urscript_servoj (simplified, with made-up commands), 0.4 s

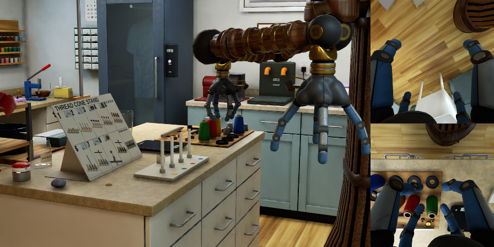R joints 72 78 -98 129 76 -91 25, 512 -316 999, 0 0 -100, 84 54 0, 71, tips 0 -45 179, 45 0 179, 0 45 179, -45 0 179. L joints 27 84 86 119 -87 -96 -55, 150 747 1098, 0 0 -100, 0 -100 0, 195, tips 0 110 179, 110 0 179, 0 -110 179, -110 0 179. Torso joints 405. Base. Camera 248 2052 1376, 18 -97 -17, -98 -18 0
right: servoj([1.2577, 1.3635, -1.7123, 2.2516, 1.3196, -1.5946, 0.4357])
right: rq_move(163)
right: set_thumb([0.000, -0.045, 0.179])
right: set_index([0.045, 0.000, 0.179])
right: set_middle([0.000, 0.045, 0.179])
right: set_ring([-0.045, 0.000, 0.179])
left: servoj([0.4661, 1.4674, 1.5018, 2.0751, -1.5116, -1.6819, -0.9640])
left: rq_move(0)
left: set_thumb([0.000, 0.110, 0.179])
left: set_index([0.110, 0.000, 0.179])
left: set_middle([0.000, -0.110, 0.179])
left: set_ring([-0.110, 0.000, 0.179])
set_torso([0.405])
set_base([0.000, 0.000, 0.0000])

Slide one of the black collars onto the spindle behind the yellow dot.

right: servoj([1.2649, 1.3081, -1.8172, 2.2105, 1.2126, -1.5383, 0.4146])
right: rq_move(162)
left: servoj([0.4660, 1.4685, 1.5002, 2.0751, -1.5134, -1.6827, -0.9640])
set_torso([0.404])
set_base([0.000, 0.000, -0.0003])
